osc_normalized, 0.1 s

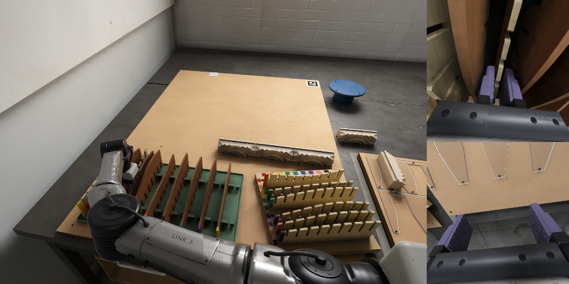R 379 -360 220, 0 0 -100, 0 -100 0, 94. L 371 777 71, 0 0 -100, 1 -100 0, 15. Camera -130 357 756, 75 16 -64, 20 -98 -1

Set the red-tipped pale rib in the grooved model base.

[0.000, 0.000, 0.000, 0.000, 0.000, 0.000, -1.00, 0.000, 0.000, 0.000, 0.000, 0.000, 0.000, 1.00]
